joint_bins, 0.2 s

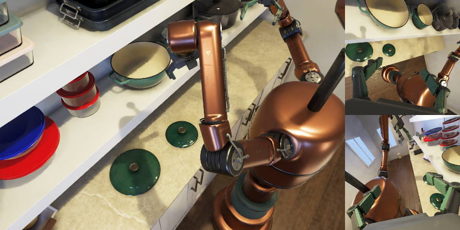R joints 79 68 -19 87 -33 90 -25, 372 -159 1758, -15 91 -39, 99 11 -11, 138. L joints 142 88 -82 84 144 -105 -156, 417 303 1768, 24 -49 -84, -48 -81 34, 122. Torso joints 650. Camera 9 884 2357, 41 -48 -78, -78 -63 -2

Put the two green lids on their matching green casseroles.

128 128 128 128 128 128 128 255 120 126 125 132 126 121 130 157 128
